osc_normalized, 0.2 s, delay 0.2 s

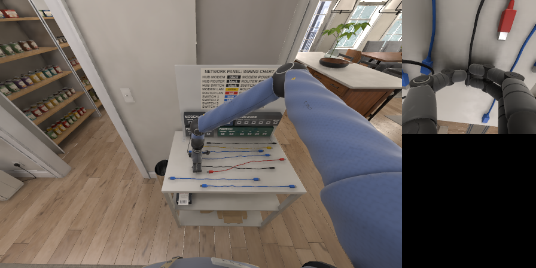R 679 34 7, -2 7 -100, -99 -14 1, 4, tips 0 -16 159, 15 9 161, -15 12 161. Base. Head 0 42. Camera 142 -4 810, 74 0 -67, 0 -100 0

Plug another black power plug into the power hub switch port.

[0.000, 0.000, 0.000, 0.000, 0.000, 0.000, 1.00, 0.000, 0.057, -0.046, 0.000, -0.046, -0.033, 0.000, -0.050, -0.034, 0.000, 0.000, 0.000, 0.000, 0.000]
